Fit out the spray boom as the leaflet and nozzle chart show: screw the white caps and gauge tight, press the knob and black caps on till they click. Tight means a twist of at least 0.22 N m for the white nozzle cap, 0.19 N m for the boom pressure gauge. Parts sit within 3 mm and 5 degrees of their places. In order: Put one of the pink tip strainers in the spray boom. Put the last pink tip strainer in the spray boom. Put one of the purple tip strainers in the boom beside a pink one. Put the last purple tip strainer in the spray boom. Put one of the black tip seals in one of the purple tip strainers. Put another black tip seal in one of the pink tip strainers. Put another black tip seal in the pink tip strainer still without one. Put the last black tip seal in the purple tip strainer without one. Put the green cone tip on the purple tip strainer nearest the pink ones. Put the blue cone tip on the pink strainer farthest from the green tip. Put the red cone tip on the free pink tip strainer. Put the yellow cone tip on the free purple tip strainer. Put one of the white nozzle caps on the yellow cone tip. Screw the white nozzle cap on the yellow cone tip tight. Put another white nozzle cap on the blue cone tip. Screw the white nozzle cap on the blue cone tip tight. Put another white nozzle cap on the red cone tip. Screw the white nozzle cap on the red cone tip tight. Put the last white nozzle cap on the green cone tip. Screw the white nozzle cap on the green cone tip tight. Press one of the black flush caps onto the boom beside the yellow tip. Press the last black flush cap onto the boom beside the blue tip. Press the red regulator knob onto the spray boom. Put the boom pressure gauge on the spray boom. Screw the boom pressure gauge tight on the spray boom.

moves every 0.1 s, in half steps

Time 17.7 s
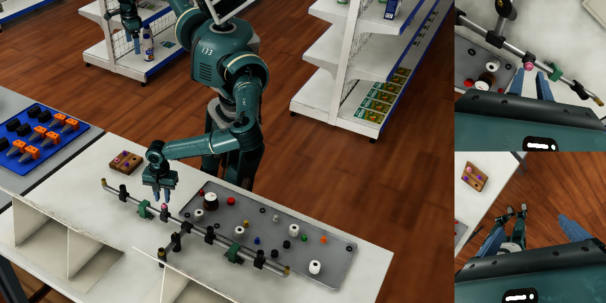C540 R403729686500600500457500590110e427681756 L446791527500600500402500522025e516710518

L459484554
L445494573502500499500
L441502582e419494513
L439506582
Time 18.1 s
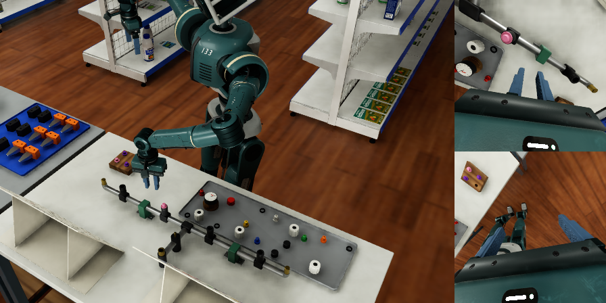C540 R403729686500600500457500590110e427681756 L436790540500600500402500522025e503708519

L439510582
L439514582
L439514582
L440516584
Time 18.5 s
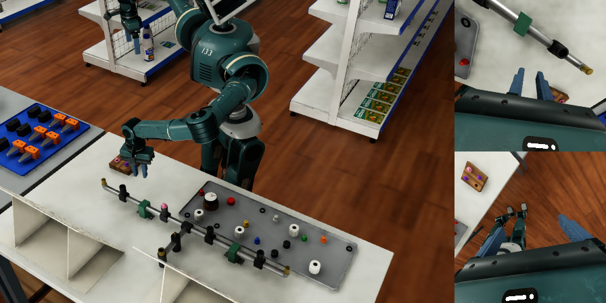C540 R403729686500600500457500590110e427681756 L421792560501600500402501522025e484710525

L439516582e416510549
L439518582
L441520580
L441522582
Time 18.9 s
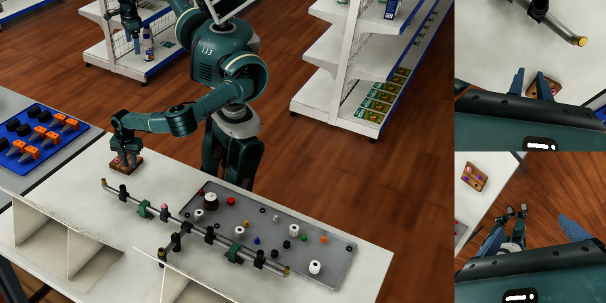C540 R403729686500600500457500590110e427681756 L410796575501600500402501522025e467713537

L439522582
L441524580
L442528577
L447528572
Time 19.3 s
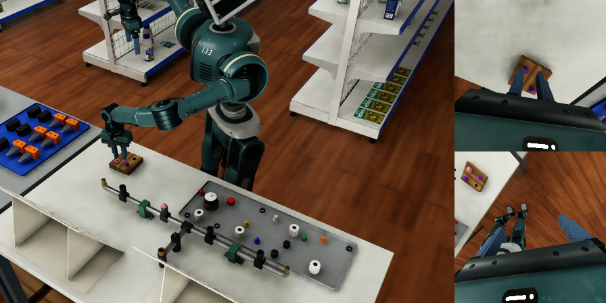C540 R403729686500600500457500590110e427681756 L395802595501600500402501522025e453720553

L458526559
L470522541
L481518524
L490512511
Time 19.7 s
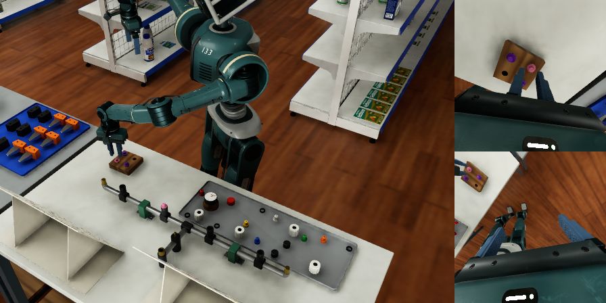C540 R403729686500600500457500590110e427681756 L389807603500600500402500522025e448725564

hold
hold
hold
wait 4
L500514500
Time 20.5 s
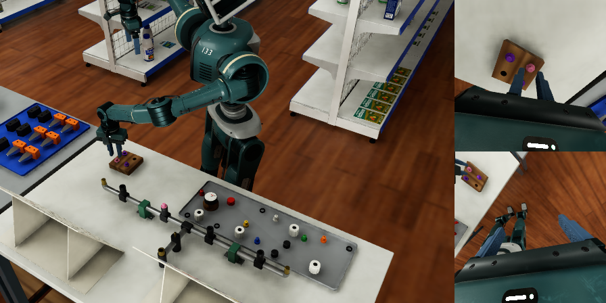C540 R403729686500600500457500590110e427681756 L389807603500600500402500522025e448725565

L498526501
L498530501
L498522501
L500514500
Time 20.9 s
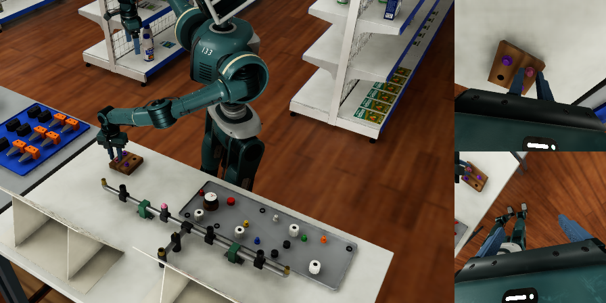C540 R403729686500600500457500590110e427681756 L389812603500600500402500522025e447729567

hold
hold
L500498500500500500484
hold
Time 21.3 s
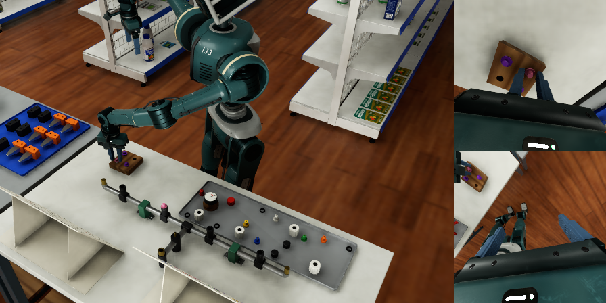C540 R403729686500600500457500590110e427681756 L389813603500600500402500522020e447729567

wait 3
L500500500500500500497
hold
hold
L500490500
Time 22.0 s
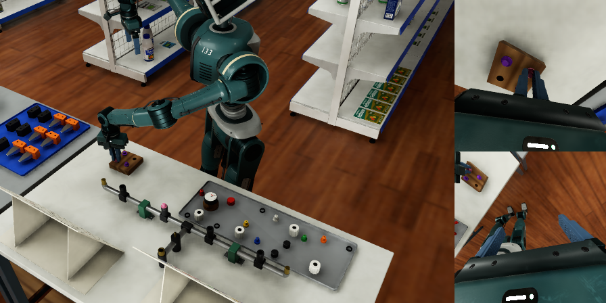C540 R403729686500600500457500590110e427681756 L389813603500600500402500522011e447729567

L500476500
L501458496
L505446486
L509442464
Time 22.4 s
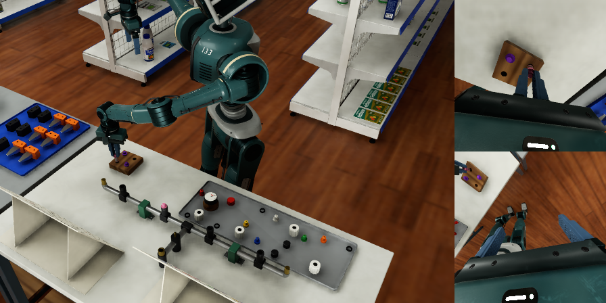C540 R403729686500600500457500590110e427681756 L389805602500600500402500522011e448724563

L517444440
L522450420e534460433
L526456410e538462434
L527462406
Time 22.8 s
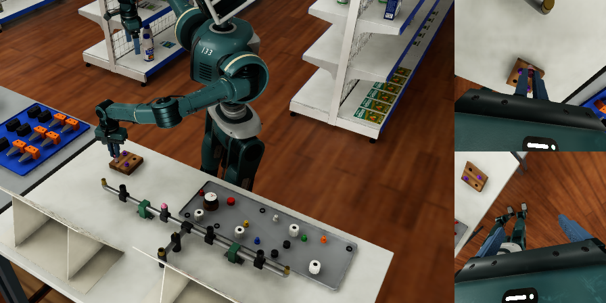C540 R403729686500600500457500590110e427681756 L394794586500600500402500522011e455715550

L527468406
L526470404
L528474404
L528476402
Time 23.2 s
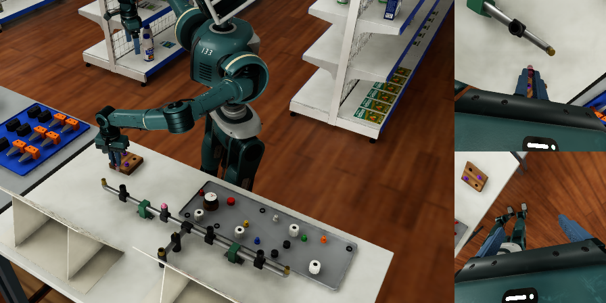C540 R403729686500600500457500590110e427681756 L400787566500600500402500522011e466711537

L527484406
L523492422
L518498437
L512504460
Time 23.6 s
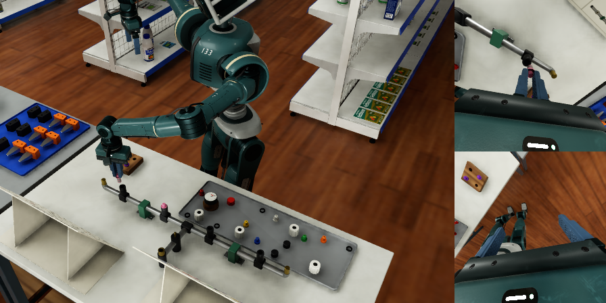C540 R403729686500600500457500590110e427681756 L405785550500600501402500522011e475710531

L506508478
hold
hold
L500502500
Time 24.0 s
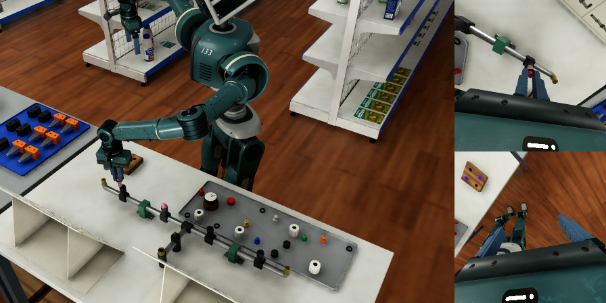C540 R403729686500600500457500590110e427681756 L406786546500600500402500522011e476711530

hold
hold
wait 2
L503506510
L505514519
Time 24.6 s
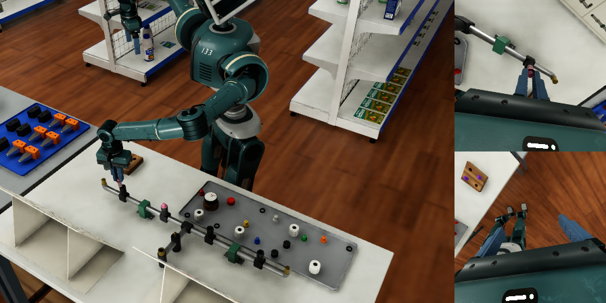C540 R403729686500600500457500590110e427681756 L406786546500600500402500522011e476711530

L505522517e497504503
L503526512e495504503
L500528506
L501530502
